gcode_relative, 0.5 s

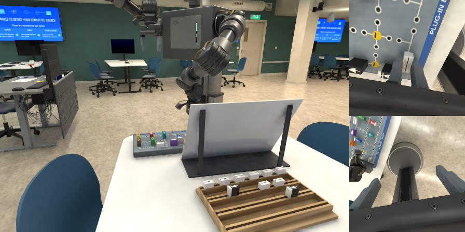R 300 -99 455, 0 0 -100, 0 -100 0, 110. L 270 171 54, 0 0 -100, -62 -79 0, 16. Base. Camera 1127 782 479, -72 -62 -32, -65 76 0

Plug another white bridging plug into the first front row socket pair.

T2 G91 G1 X0.3 Y-0.4 Z-15.4 A0.2 B0.0 C0.0 S0.3
